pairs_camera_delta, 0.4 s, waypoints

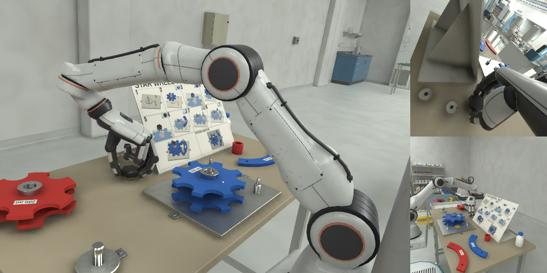R -218 97 930, -10 94 33, 97 1 25, 44, tips 21 33 177, 34 99 178, 8 97 178, -14 58 84, -31 58 75. Base. Camera 447, 10 -94 -33

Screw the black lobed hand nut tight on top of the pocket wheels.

position x=+11 y=-22 z=-11 rotation rx=+0.1 ry=-1.4 rz=-0.6 grip=-15 thumb thumb_x=+3 thumb_y=+29 thumb_z=-8 index index_x=-2 index_y=-16 index_z=-4 middle middle_x=+1 middle_y=-12 middle_z=-4 ring ring_x=-1 ring_y=+2 ring_z=-3 little little_x=+0 little_y=+1 little_z=-3 | base forward=+0 left=+0 turn_left=+0.0
